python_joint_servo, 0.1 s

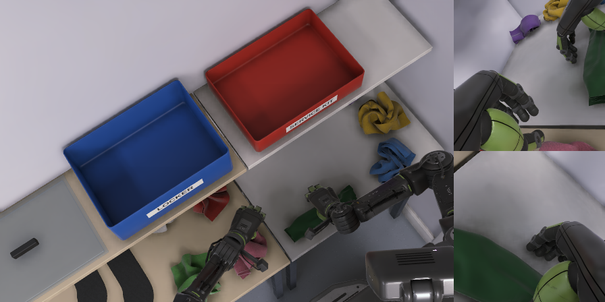R joints 50 31 -87 117 14 -90 90, 403 -68 15, 1 0 -100, 100 -8 1, 76, tips 15 1 124, 21 91 125, 4 92 125, -13 92 122, -28 93 108. L joints 100 49 -135 110 72 -1 11, 454 120 87, 13 -22 -97, -48 84 -26, 18, tips 15 -30 125, 21 -63 125, 4 -64 125, -13 -63 122, -28 -66 109. Torso joints 426. Base. Camera -11 321 1932, 36 -13 -92, -55 -83 -10
right.servo_j([0.872, 0.540, -1.520, 2.050, 0.243, -1.575, 1.579])
right.gripper.move(0.076)
right.move_thumb(0.015, 0.001, 0.124)
right.move_index(0.021, 0.091, 0.125)
right.move_middle(0.004, 0.092, 0.125)
right.move_ring(-0.013, 0.092, 0.122)
right.move_little(-0.028, 0.093, 0.108)
left.servo_j([1.743, 0.858, -2.349, 1.915, 1.258, -0.020, 0.186])
left.gripper.move(0.018)
left.move_thumb(0.015, -0.030, 0.125)
left.move_index(0.021, -0.063, 0.125)
left.move_middle(0.004, -0.064, 0.125)
left.move_ring(-0.013, -0.063, 0.122)
left.move_little(-0.028, -0.066, 0.109)
torso.move(0.426)
base.move(0.000, 0.000, 0.000)

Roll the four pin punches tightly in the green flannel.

right.servo_j([0.873, 0.539, -1.519, 2.047, 0.244, -1.573, 1.578])
right.gripper.move(0.072)
right.move_thumb(0.015, 0.005, 0.125)
right.move_index(0.021, 0.089, 0.125)
right.move_middle(0.004, 0.089, 0.125)
right.move_ring(-0.013, 0.090, 0.122)
right.move_little(-0.028, 0.091, 0.108)
left.servo_j([1.744, 0.857, -2.350, 1.914, 1.258, -0.019, 0.186])
left.move_thumb(0.015, -0.030, 0.124)
left.move_little(-0.027, -0.066, 0.110)
